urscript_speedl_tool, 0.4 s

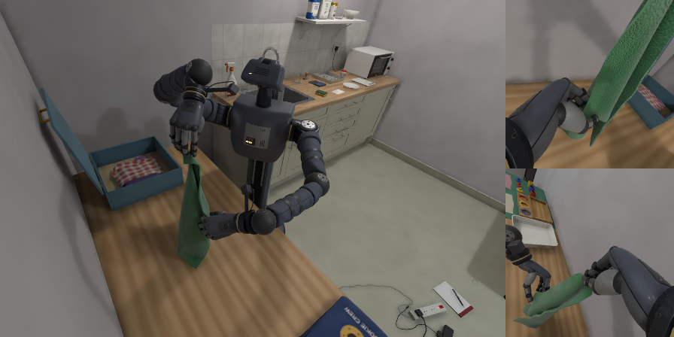R -134 388 549, -6 98 -20, -7 -20 -98, 0, tips 15 44 124, 21 49 125, 3 54 127, -13 47 122, -27 49 110. L -95 642 537, -41 57 71, 87 0 50, 11, tips 15 -33 124, 21 -59 126, 4 -58 126, -13 -61 121, -27 -62 109. Base. Camera 1690, 5 62 78, 100 -9 0

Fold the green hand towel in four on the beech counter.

speedl(in_tool([0.000, 0.000, 0.000, 0.00, 0.00, 0.00]), a=5) # right
rq_move(255) # right
set_thumb([0.000, 0.000, 0.000]) # right
set_index([0.000, 0.000, 0.000]) # right
set_middle([0.000, 0.000, 0.000]) # right
set_ring([0.000, 0.000, 0.000]) # right
set_little([0.000, 0.000, 0.000]) # right
speedl(in_tool([0.000, 0.000, 0.000, 0.00, 0.00, 0.00]), a=5) # left
rq_move(255) # left
set_thumb([0.000, -0.012, 0.000]) # left
set_index([0.000, 0.018, -0.001]) # left
set_middle([0.000, 0.019, -0.001]) # left
set_ring([0.000, 0.016, 0.000]) # left
set_little([-0.001, 0.016, 0.000]) # left
set_base([0.000, 0.000, 0.000])
